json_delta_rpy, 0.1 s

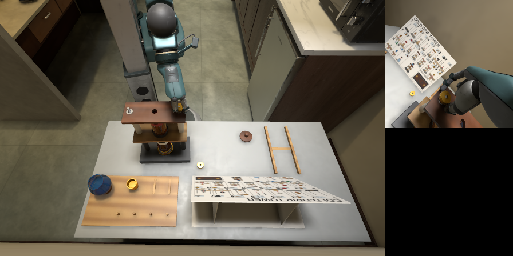R 35 -476 326, 0 0 -100, -8 -100 0, 8, tips -1 31 124, 32 62 125, 7 45 69. Base. Camera -9 -842 787, 12 52 -85, 97 -24 -1

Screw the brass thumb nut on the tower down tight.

{"arm": {"grip": 0.00, "thumb": {"thumb_x": 2.2, "thumb_y": 2.8, "thumb_z": -0.5}, "index": {"index_x": -2.3, "index_y": -2.9, "index_z": -1.0}}}
